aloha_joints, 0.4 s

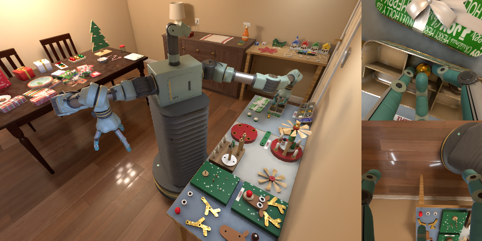R joints 137 83 -107 124 -125 144 77, 304 -417 284, 0 0 -100, 0 100 0, 142, tips 0 -82 147, 71 41 147, -71 41 147. L joints 79 42 104 62 51 110 28, 226 709 30, -8 -19 -98, -98 20 4, 24, tips 0 29 148, 14 -14 156, 10 6 126. Torso joints 299. Base. Camera 936 -360 849, -71 29 -64, 42 90 -6
[1.382, 0.732, 1.808, 1.086, 0.897, 1.920, 0.488, 0.17, 0.000, 0.029, 0.148, 0.014, -0.014, 0.156, 0.010, 0.006, 0.126, 2.387, 1.443, -1.867, 2.156, -2.187, 2.517, 1.342, 1.00, 0.000, -0.082, 0.147, 0.071, 0.041, 0.147, -0.071, 0.041, 0.147, 0.299, 0.000, 0.000, 0.000]

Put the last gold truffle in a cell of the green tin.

[1.443, 0.729, 1.770, 1.114, 0.847, 1.945, 0.453, 0.17, 0.000, 0.030, 0.148, 0.014, -0.014, 0.156, 0.010, 0.006, 0.126, 2.387, 1.444, -1.867, 2.156, -2.187, 2.517, 1.342, 1.00, 0.000, -0.082, 0.147, 0.071, 0.041, 0.147, -0.071, 0.041, 0.147, 0.299, 0.000, 0.000, 0.000]
